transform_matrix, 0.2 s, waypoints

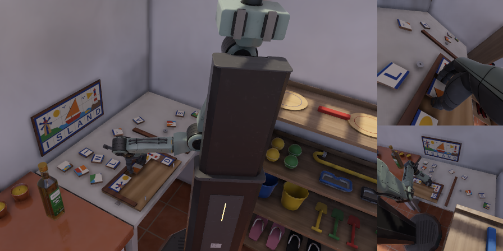R 191 396 35, -1 -1 -100, 87 -49 0, 51, tips 19 20 149, 31 91 150, 8 91 150, -14 51 67. Base. Camera -949 225 1145, 81 -6 -59, -1 -100 8
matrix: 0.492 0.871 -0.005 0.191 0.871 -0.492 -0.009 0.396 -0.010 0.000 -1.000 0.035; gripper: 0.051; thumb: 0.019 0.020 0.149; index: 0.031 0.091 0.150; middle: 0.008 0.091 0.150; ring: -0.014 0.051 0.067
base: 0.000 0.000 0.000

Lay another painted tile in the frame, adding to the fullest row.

matrix: 0.483 0.876 0.000 0.191 0.876 -0.483 0.001 0.398 0.001 0.000 -1.000 0.031; gripper: 0.053; thumb: 0.019 0.019 0.149; index: 0.031 0.092 0.150; middle: 0.008 0.092 0.150
base: -0.001 0.000 0.000
